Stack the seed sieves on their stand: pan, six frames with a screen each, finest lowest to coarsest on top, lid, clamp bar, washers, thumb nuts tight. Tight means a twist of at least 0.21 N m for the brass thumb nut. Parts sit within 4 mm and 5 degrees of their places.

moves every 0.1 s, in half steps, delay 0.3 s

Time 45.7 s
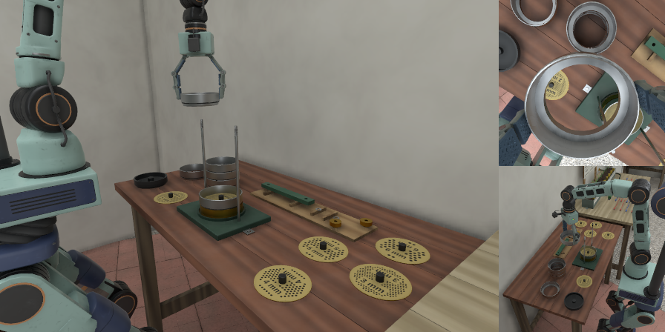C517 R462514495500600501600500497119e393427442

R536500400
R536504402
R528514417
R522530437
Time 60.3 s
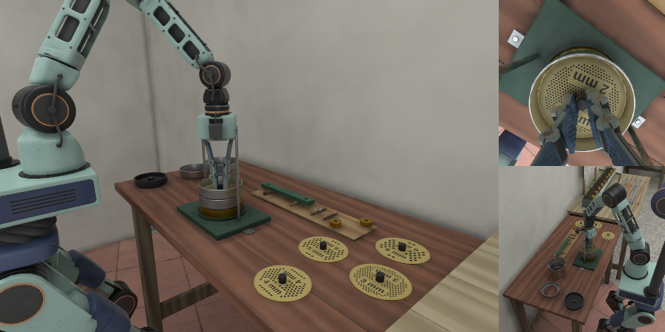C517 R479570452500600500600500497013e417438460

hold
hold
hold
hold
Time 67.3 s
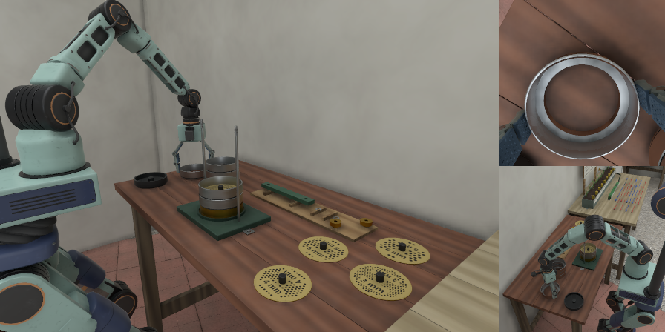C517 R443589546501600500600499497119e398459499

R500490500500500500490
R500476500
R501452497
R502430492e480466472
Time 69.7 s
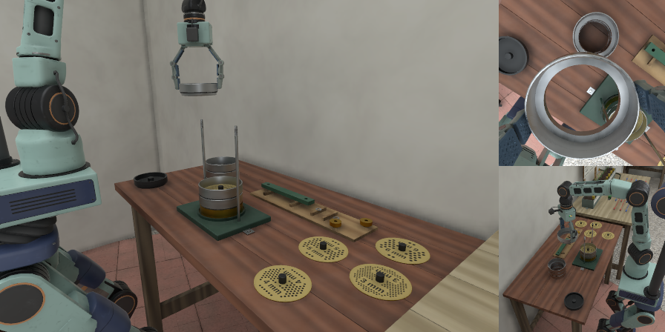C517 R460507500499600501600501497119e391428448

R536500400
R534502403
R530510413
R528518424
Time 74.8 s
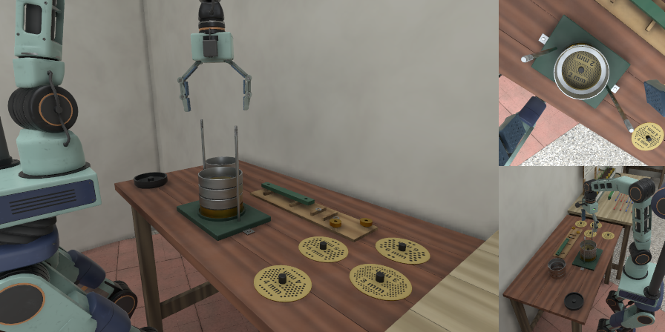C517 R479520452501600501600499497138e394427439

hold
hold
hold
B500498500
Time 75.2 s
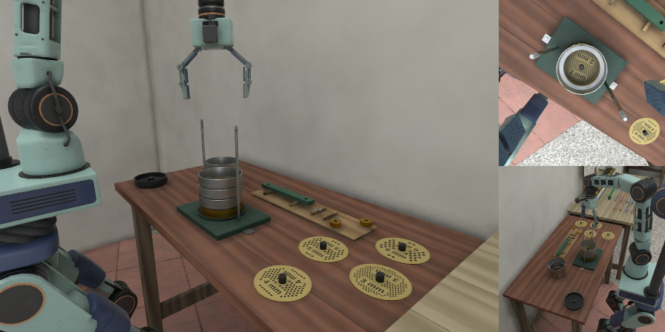C517 R479514452500600500600500497138e393427438

B500494500
B499490500
B499486500
B499482500
B499478500
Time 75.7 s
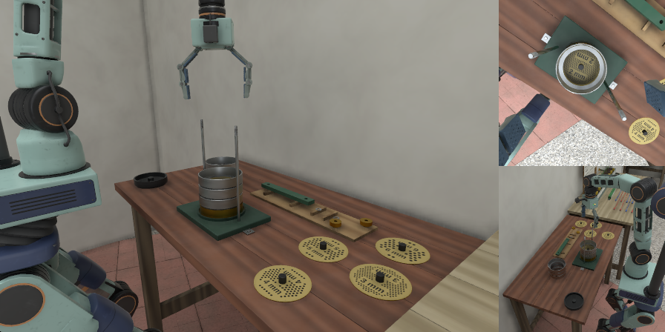C517 R479514451500600500600500497138e394427437

B499475500
B498472500
B498470501
B498468501
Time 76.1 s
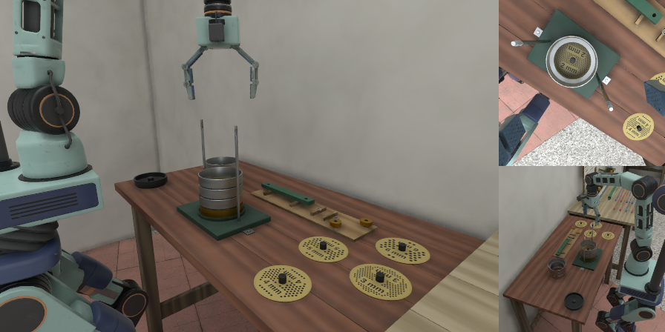C517 R484514445500600500600500497138e398427431

B498465500
B498464500
B498463500
B498463500
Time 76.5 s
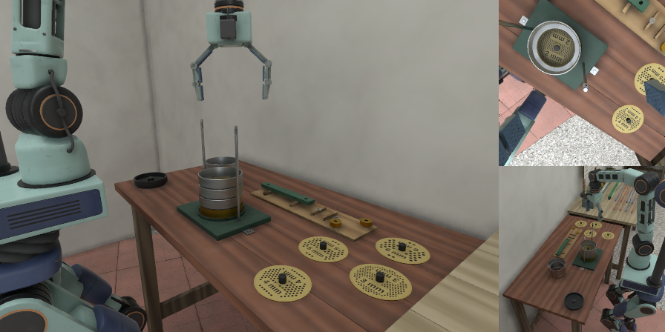C517 R491514434500600500600500497138e406427420

B498463500
B498463500
B498464500
B499465501
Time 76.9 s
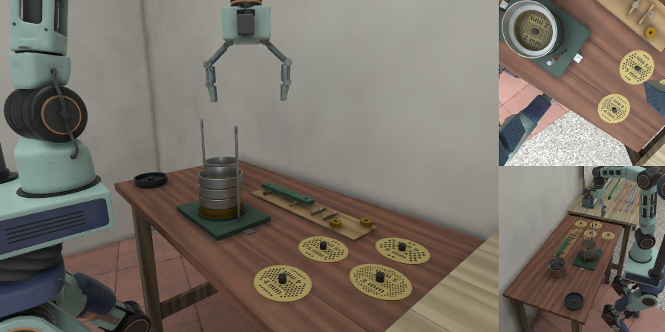C517 R501514421500600500600500497138e415427406

B499466501
B498469500
B498472500
B499475500
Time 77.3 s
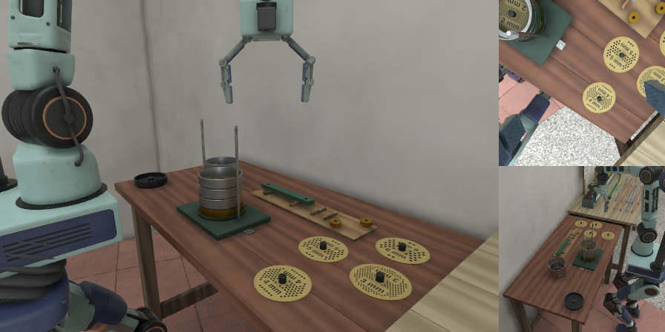C517 R510514407500600500600500497138e424427393

B499478500
B499481500
B499484500
B499488500
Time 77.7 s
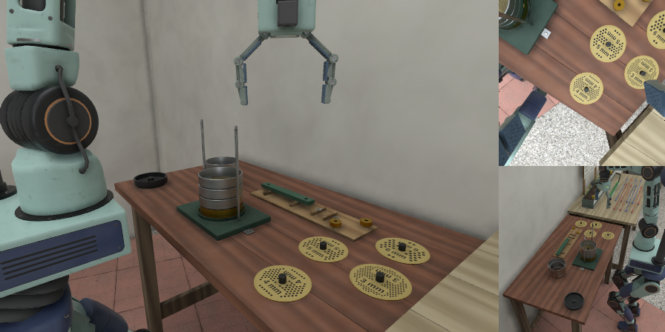C517 R517514397500600500600500497138e432427383

B499493500
B500497500
hold
hold
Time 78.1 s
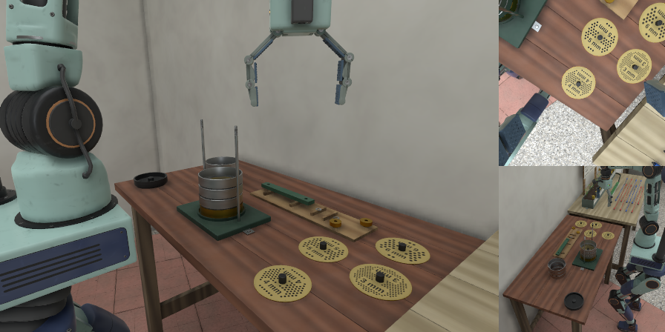C517 R521514391500600500600500497138e436427377

hold
hold
hold
R502488499
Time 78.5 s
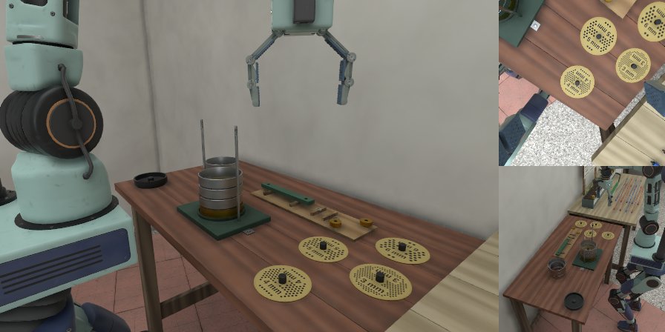C517 R522514391500600500600500497138e436427376

R505476497
R517472494
R530476488
R540500485
R546526483
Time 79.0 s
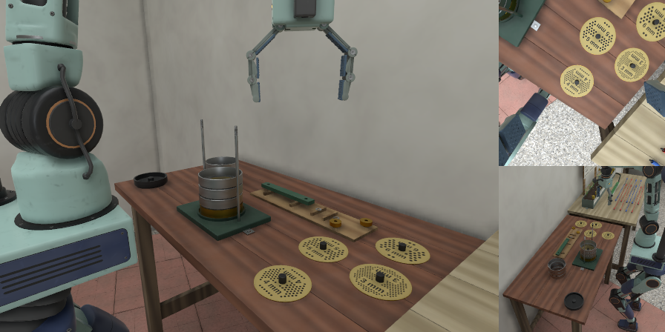C517 R522512390500600500600500497138e436427376

R552554482
R554574481
R553586479
R551588480
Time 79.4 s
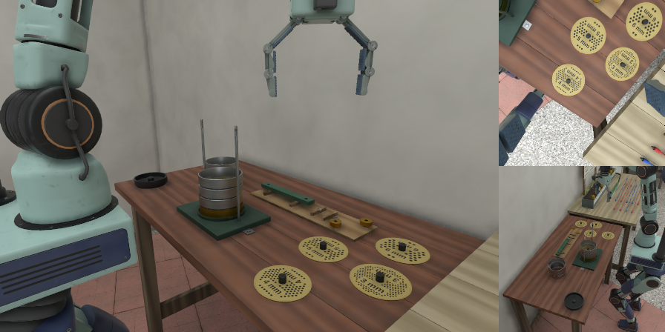C517 R531511388500600500600500497138e444429384

R549590484
R547588485
R546588483e563542522
R548590482
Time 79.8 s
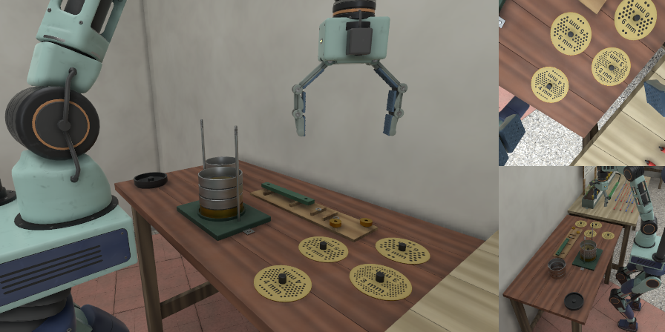C517 R542530383499600500600501497138e459436393

R549592484
R544590484
R533586489499502498500
R520576495
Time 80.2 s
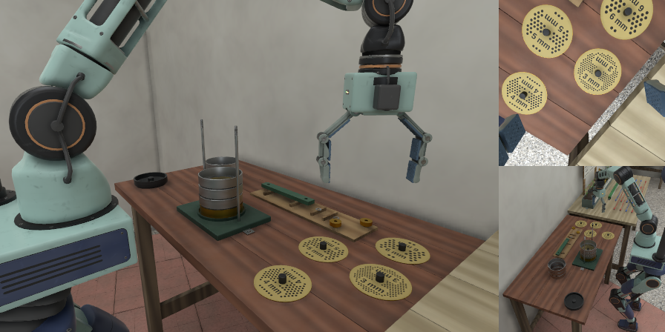C517 R553550379499600500600501497138e474446397

R509556499
R503534501
R500516500e503506508
hold
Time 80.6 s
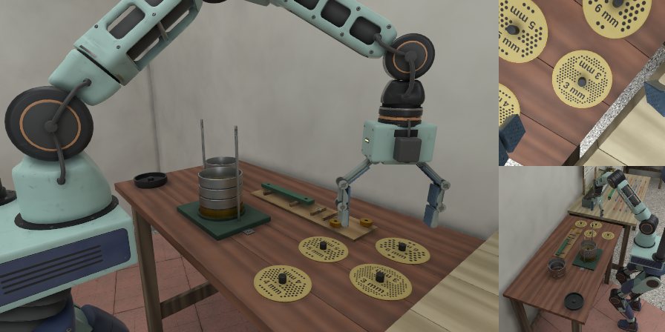C517 R560569377498600500600502496138e486456398

hold
hold
R498506501500500500460
R497514502500500500460
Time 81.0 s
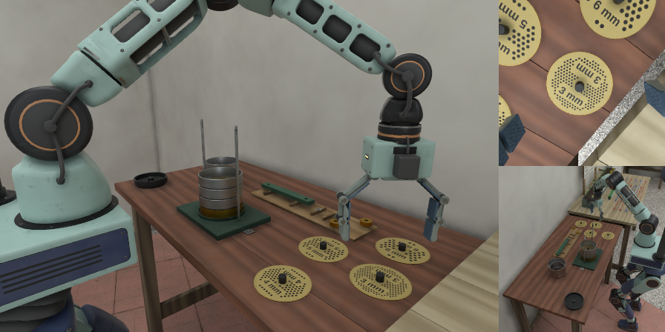C517 R560573377500600500600500496138e488458398

R496520500500500500460
R497520499499500498460
R497520499500500500460
R498520501500500500460
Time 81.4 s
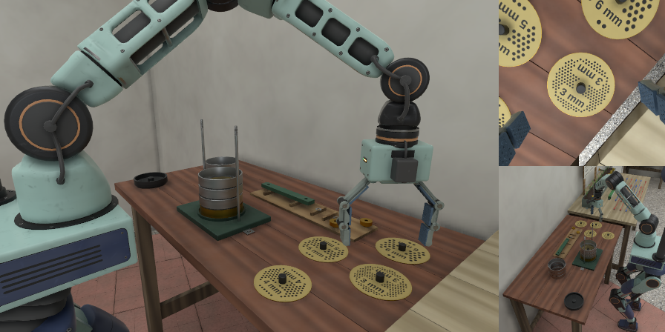C517 R560575377500600500600500496123e488459399

R500520500500500500460
R498522501500500500463
R500532500
R500540500
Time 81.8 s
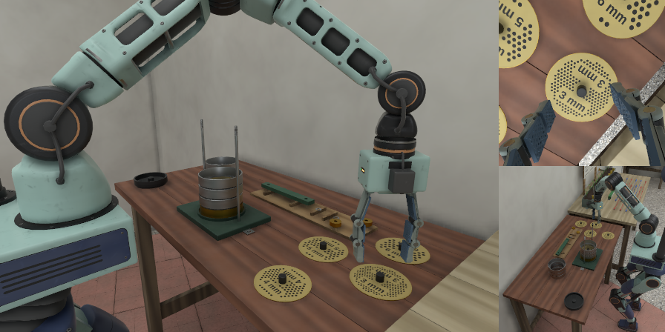C517 R559580377500600500600500496066e489460399

R500534500
R500524500
R500512500
hold
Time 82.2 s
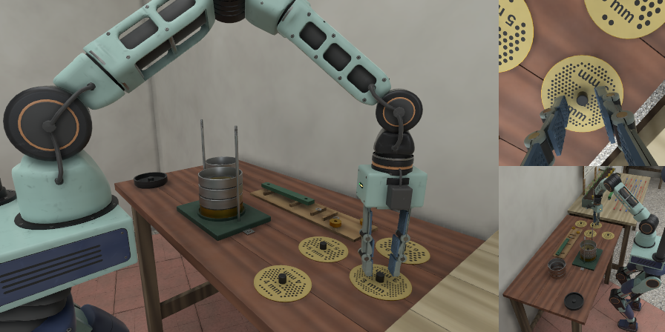C517 R559587377500600500600500496036e492463399

hold
hold
R500500500500500500464
hold
hold
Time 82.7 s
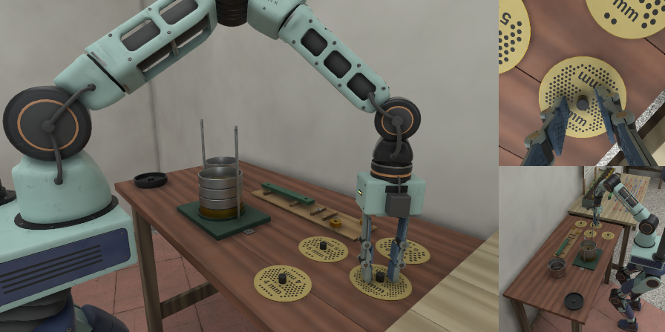C517 R559589377500600500600500496036e493465399

hold
hold
hold
R500494500
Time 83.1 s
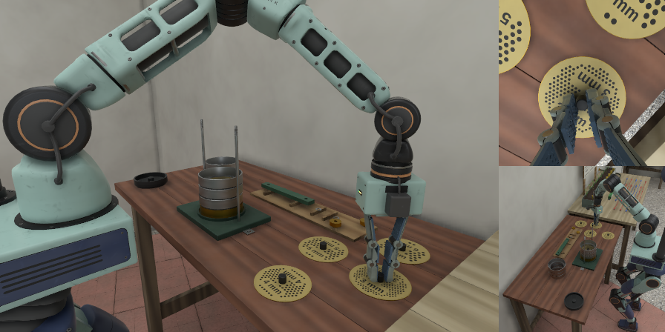C517 R559589377500600500600500496014e493465399

R500482500
R498464501e484484505
R494444506e474472507
R483428518e459458509
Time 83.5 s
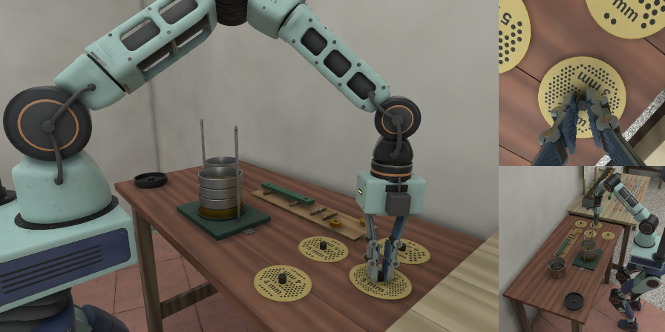C517 R559589377500600500600500496013e493465399

R465420531e443448514
R452422544e432444516
R446424550e429446514
R446424553e425448509
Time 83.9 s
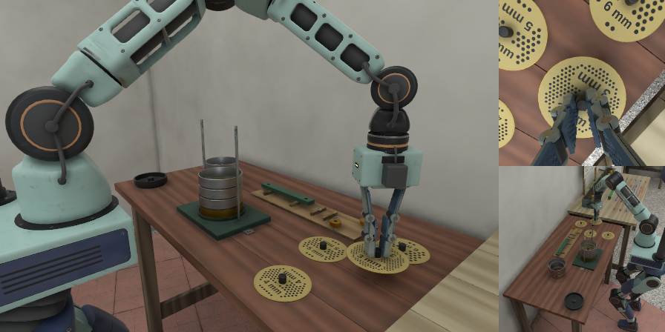C517 R556575380500600500600499496013e487458400

R446424553e426454502
R446424553e425456497
R444424554e425458490
R446426553e429462481
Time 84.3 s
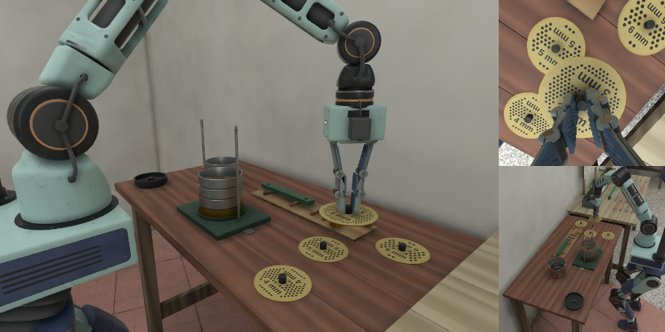C517 R545558391501600500600499496013e470446402

R445424551e432466474
R445424551e436470469
R444426554
R443430557
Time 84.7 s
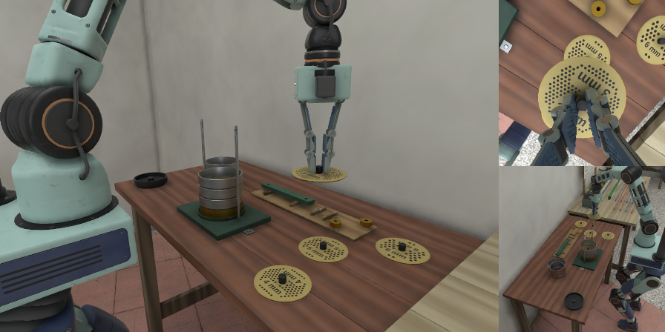C517 R532541402501600500600499496013e453436399

R440434559
R438440562501500502500
R434448565
R431458567
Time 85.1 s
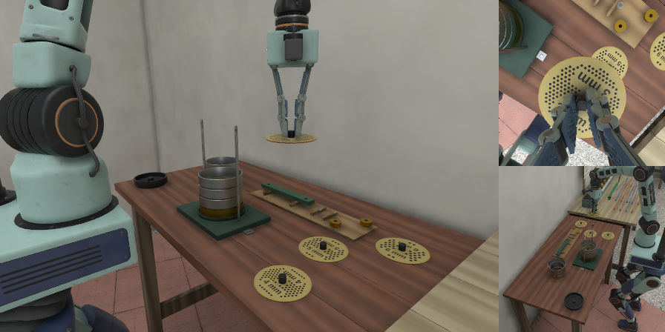C517 R519525414501600500600499496013e440430390

R429468568
R430478569
R430488569
R434500565
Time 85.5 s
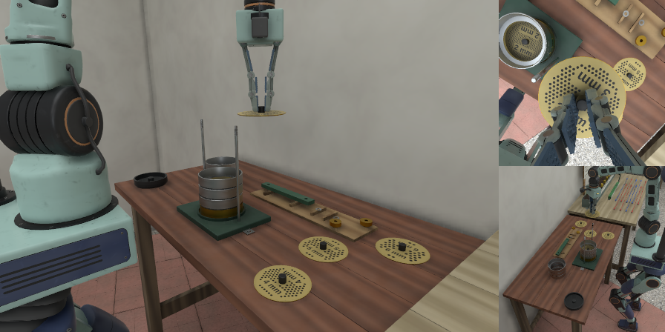C517 R504514428501600500600499496013e433427380

R442512558
R451528550
R459542540
R468556532
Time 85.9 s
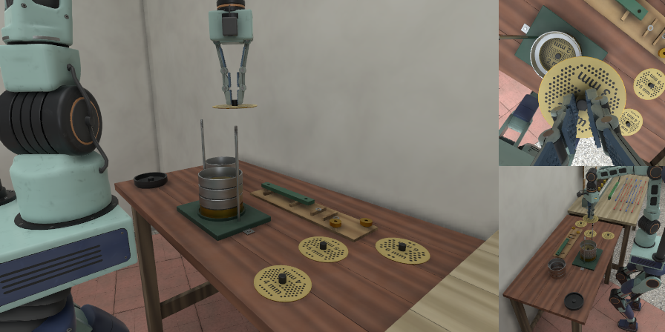C517 R489513442501600499600499496013e431427378

R478568521
R486582516
R494592509e497510544
R498596504e497512549
